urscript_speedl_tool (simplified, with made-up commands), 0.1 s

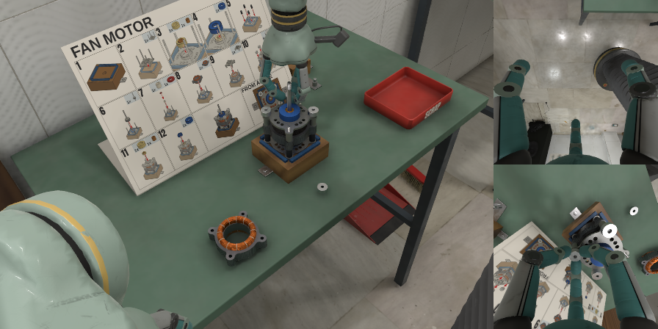R 42 551 707, 0 100 0, -52 0 -85, 15, tips 0 -16 145, 13 7 145, -13 8 146. L -127 445 125, 0 100 0, 35 0 94, 142, tips 0 82 147, 71 -41 147, -71 -41 147. Base. Camera 676, -5 72 69, 100 7 0

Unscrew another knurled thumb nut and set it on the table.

right: speedl(in_tool([-0.001, 0.004, -0.005, 0.00, 0.01, -2.21]), a=5)
right: rq_move(255)
right: set_thumb([0.000, -0.021, 0.019])
right: set_index([0.047, 0.015, 0.018])
right: set_middle([-0.045, 0.029, 0.025])
left: speedl(in_tool([0.000, 0.000, 0.000, 0.00, 0.00, 0.00]), a=5)
left: rq_move(0)
left: set_thumb([0.000, 0.000, 0.000])
left: set_index([0.000, 0.000, 0.000])
left: set_middle([0.000, 0.000, 0.000])
set_base([0.000, 0.000, 0.00])
